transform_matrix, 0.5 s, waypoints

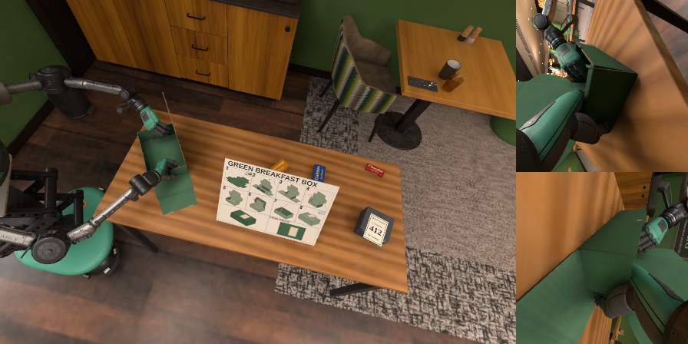R 710 -118 21, 74 0 -68, -10 99 -10, 0, tips 15 39 123, 19 51 124, 4 50 124, -12 49 120, -28 50 109. L 697 119 33, 60 -4 -80, 6 100 0, 3, tips 15 -43 122, 20 -62 124, 4 -60 125, -13 -59 121, -27 -60 109. Base. Camera 792 -729 1065, 23 43 -87, 94 -32 9
right matrix: -0.670 -0.096 0.736 0.710 -0.139 0.990 0.003 -0.118 -0.729 -0.101 -0.677 0.021; gripper: 0.000; thumb: 0.015 0.039 0.123; index: 0.019 0.051 0.124; middle: 0.004 0.050 0.124; ring: -0.012 0.049 0.120; little: -0.028 0.050 0.109
left matrix: -0.795 0.062 0.604 0.697 0.051 0.998 -0.036 0.119 -0.605 0.003 -0.796 0.033; gripper: 0.003; thumb: 0.015 -0.043 0.122; index: 0.020 -0.062 0.124; middle: 0.004 -0.060 0.125; ring: -0.013 -0.059 0.121; little: -0.027 -0.060 0.109
base: 0.000 0.000 0.000

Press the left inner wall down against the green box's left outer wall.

right matrix: -0.672 -0.094 0.735 0.711 -0.136 0.991 0.002 -0.119 -0.728 -0.099 -0.679 0.016; thumb: 0.023 0.064 0.111; index: 0.019 0.035 0.117; middle: 0.004 0.044 0.121; ring: -0.012 0.048 0.120
left matrix: -0.819 0.089 0.566 0.698 0.050 0.995 -0.083 0.124 -0.571 -0.040 -0.820 0.027; gripper: 0.000; thumb: 0.016 -0.057 0.115; index: 0.020 -0.048 0.119; middle: 0.005 -0.045 0.118; ring: -0.012 -0.053 0.119
